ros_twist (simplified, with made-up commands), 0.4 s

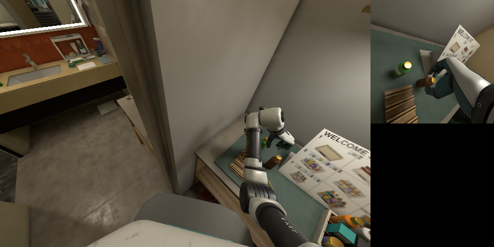R 482 -364 170, -12 -3 -99, 17 -99 1, 34, tips 15 22 125, 24 71 126, 6 71 126, -10 40 66, -22 39 59. Base. Camera 69 12 718, 65 13 -75, 20 -98 0

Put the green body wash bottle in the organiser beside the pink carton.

twist: {linear: {x: 0.154, y: -0.012, z: -0.027}, angular: {x: 0.05, y: -0.24, z: -0.38}}
gripper: {position: 0.038}
thumb: {thumb_x: 0.000, thumb_y: 0.000, thumb_z: 0.000}
index: {index_x: 0.000, index_y: 0.000, index_z: 0.000}
middle: {middle_x: 0.000, middle_y: 0.000, middle_z: 0.000}
ring: {ring_x: 0.000, ring_y: 0.000, ring_z: 0.000}
little: {little_x: 0.000, little_y: 0.000, little_z: 0.000}
cmd_vel: {linear: {x: 0.000, y: 0.000}, angular: {z: -0.002}}
